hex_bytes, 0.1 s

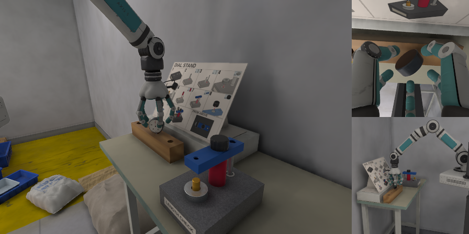R -81 226 634, 0 100 -1, -23 -1 -97, 72, tips 0 -44 147, 42 -14 146, 26 36 147, -26 35 147, -42 -14 146. Camera 342, -1 32 95, 100 2 0

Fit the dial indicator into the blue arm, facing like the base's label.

7FE80384D8008008009B78008158007E68068007F37F380080D7F2800813806800
